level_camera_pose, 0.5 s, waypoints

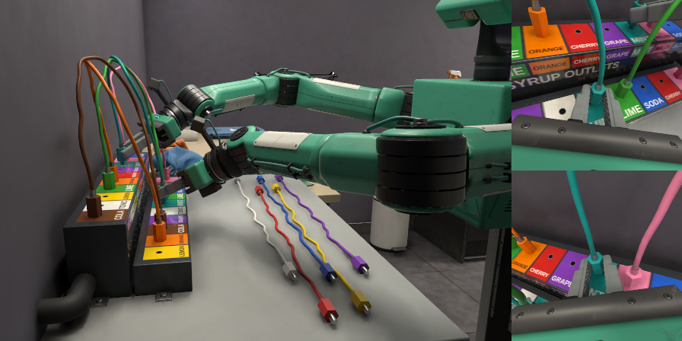R -292 191 968, -70 47 -54, -61 0 79, 20. L -185 255 878, -84 46 27, 31 0 95, 19. Base. Camera 335, 0 23 97, 100 0 0
R427548492430547446439500579020 L454564470416546527531500595019 B500500500

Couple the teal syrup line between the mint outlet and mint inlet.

R427552492431548446439500579000 L454568470416547527531500595000
